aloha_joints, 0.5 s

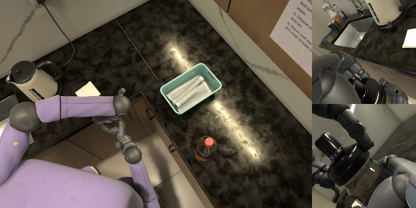R joints 9 5 -30 116 33 -31 64, 450 41 113, 11 99 -5, 99 -11 -1, 17, tips 16 18 104, 26 51 105, 7 51 105. L joints 128 -16 -127 72 133 -100 173, 448 11 174, 2 0 -100, 29 -96 1, 46, tips 17 -7 106, 26 -69 107, 7 -69 107. Torso joints 330. Camera 203 -340 1108, 35 17 -92, 24 -97 -8
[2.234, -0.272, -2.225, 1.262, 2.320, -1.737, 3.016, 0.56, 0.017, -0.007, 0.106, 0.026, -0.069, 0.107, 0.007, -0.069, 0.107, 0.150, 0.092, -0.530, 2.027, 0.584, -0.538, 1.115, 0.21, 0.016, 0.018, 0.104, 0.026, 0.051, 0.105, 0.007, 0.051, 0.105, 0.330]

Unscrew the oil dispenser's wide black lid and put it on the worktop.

[2.241, -0.267, -2.216, 1.264, 2.319, -1.747, 3.011, 0.38, 0.019, -0.046, 0.096, 0.026, -0.043, 0.097, 0.007, -0.054, 0.103, 0.150, 0.091, -0.529, 2.031, 0.581, -0.543, 1.116, 0.02, 0.018, 0.038, 0.100, 0.026, 0.035, 0.097, 0.007, 0.045, 0.104, 0.330]
